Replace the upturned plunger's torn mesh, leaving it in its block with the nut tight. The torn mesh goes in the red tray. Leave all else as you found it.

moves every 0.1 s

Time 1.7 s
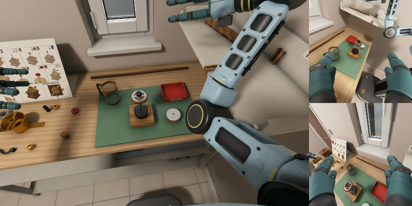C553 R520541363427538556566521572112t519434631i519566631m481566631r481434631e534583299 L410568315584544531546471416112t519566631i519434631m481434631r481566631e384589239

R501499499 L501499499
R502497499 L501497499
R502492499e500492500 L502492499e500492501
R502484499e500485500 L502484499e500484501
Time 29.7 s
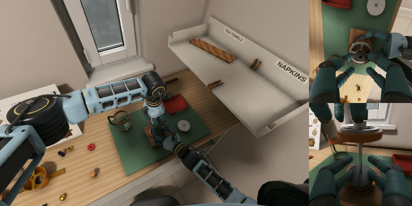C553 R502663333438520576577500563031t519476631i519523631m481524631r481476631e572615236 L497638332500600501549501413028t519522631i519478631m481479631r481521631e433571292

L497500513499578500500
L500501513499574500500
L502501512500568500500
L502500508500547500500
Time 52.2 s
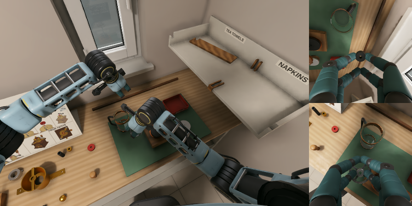C553 R473646325463590522550500586000t519494630i519507630m481515631r481484631e552614266 L462619360507591541436473572015t518515631i519485631m481494628r481506628e407575281

R488562481500510501500 L501499499i499520491
R492556479500512501500
R495547478500512501500
R498538483501510500500
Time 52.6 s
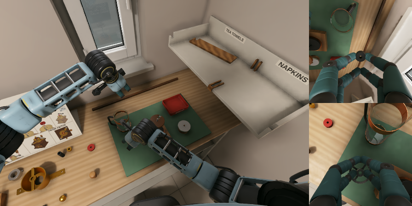C553 R470665319465590526560500580000t519494630i519507630m481515631r481484631e550616258 L462619360507591541436473572015t518515631i519485631m481494628r481506628e406575281

R499530488
R500526493
R501523497500501500500
R501520498
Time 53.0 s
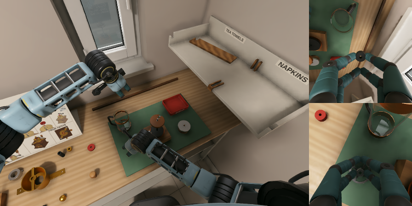C553 R469674316467590528564500577000t519494630i519507630m481515631r481484631e549616255 L462618360507591541436473572015t518515631i519485631m481494628r481506628e407575281

R501515499
R501509499
Ri500497499m500495498 Li499520491
R500501499t500498500i500501500m500497499r500504499 Li499520491
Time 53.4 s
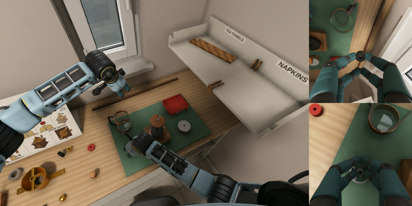C553 R469679316467590528565500576000t519494630i519507630m481515631r481483631e548616255 L462618360507591541436472572015t518515631i519485631m481494628r481506628e407575281

Rt500491501i500507501m500501500r500500499 Li499520491
Rt500487501i500512501m500504500r500498500 Li499520491
Rm500504500r500497500 Li499520491
Rt500494500m500505500 Lt501490497i499520491
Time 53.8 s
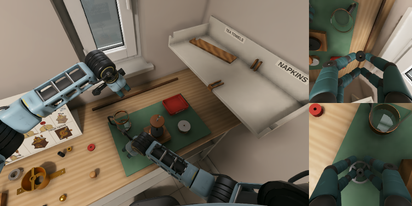C553 R469679316467590528565500576017t519483631i519516631m481516631r481482631e548616255 L462619360507591541436472572015t518515631i519485631m481494628r481506628e407575281

Ri500503500m500505500 Li499520491
Li498520491
R501500499m500504501r500497501 Lt500489496i498519491
Li499519491
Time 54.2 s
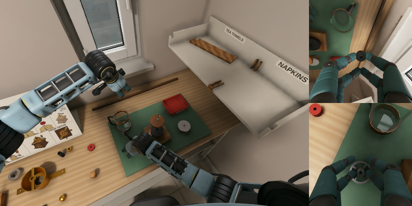C553 R469679316467590528565500576022t519481631i519519631m481519631r481482631e548616255 L462619360507591541436473572015t519516632i519485631m481494628r481506628e407575281

Li499519492
Li499518492
Li499518492
Rr500497501 Li499518492
Li499518492
Rm500502501
R501498499
R501494499r500496501
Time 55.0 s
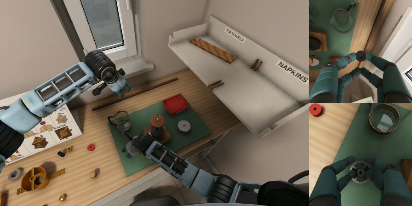C553 R469679316467590528565500576022t519481631i519519631m481520631r481481631e548616255 L462619360507591541436473572015t519516632i519485631m481494628r481506628e407575281

R504487498
R512478496500502501500m500500501r500499500
R524472492500503501500t500491500i500510500m500508500r500492500e525503490
R539467488500504500500t500479500i500521500m500519499r500481499e536502485
